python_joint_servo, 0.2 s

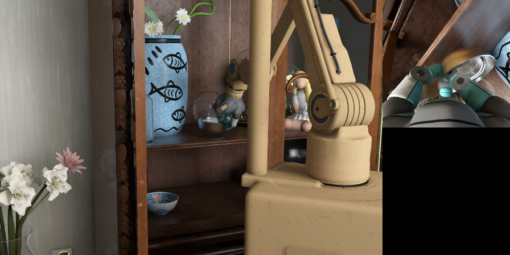R joints -45 30 138 5 65 -13, 437 437 878, 24 36 -90, 49 76 43, 1, tips 0 -16 119, 7 4 118, -8 4 118. Torso joints 13. Camera -1178 -119 1162, 91 38 -17, 39 -92 0
arm.servo_j([-0.789, 0.517, 2.409, 0.096, 1.135, -0.224])
arm.gripper.move(0.001)
arm.move_thumb(0.000, -0.016, 0.119)
arm.move_index(0.007, 0.004, 0.118)
arm.move_middle(-0.008, 0.004, 0.118)
torso.move(0.013)

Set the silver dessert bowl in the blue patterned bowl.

arm.servo_j([-0.789, 0.510, 2.410, 0.098, 1.127, -0.225])
arm.gripper.move(0.004)
arm.move_thumb(0.000, 0.003, 0.103)
arm.move_index(-0.014, -0.008, 0.096)
arm.move_middle(0.013, -0.007, 0.096)
